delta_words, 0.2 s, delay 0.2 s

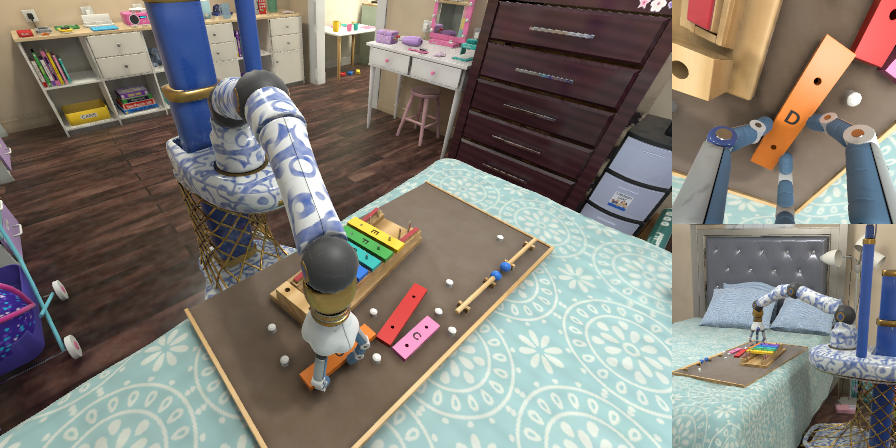R -1 560 291, 1 100 0, 65 0 -76, 47, tips 0 -23 149, 29 20 147, -30 20 145. Base. Camera 597, 1 64 77, 100 -1 0

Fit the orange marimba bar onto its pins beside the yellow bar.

R left 1 up 24 tipaway 0 close 15t500513495i500493499m500494500 B500500500
